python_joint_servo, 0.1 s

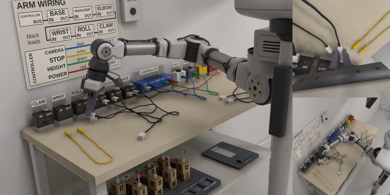R joints 17 99 -83 94 94 -80 37, 734 324 49, 15 25 -96, -65 75 10, 11. Torso joints 436. Base. Camera -255 920 460, 72 -63 -31, -67 -74 -6
arm.servo_j([0.305, 1.727, -1.448, 1.636, 1.645, -1.400, 0.651])
arm.gripper.move(0.011)
torso.move(0.436)
base.move(0.000, 0.000, 0.000)

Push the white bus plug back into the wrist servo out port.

arm.servo_j([0.342, 1.661, -1.396, 1.648, 1.726, -1.386, 0.732])
arm.gripper.move(0.000)
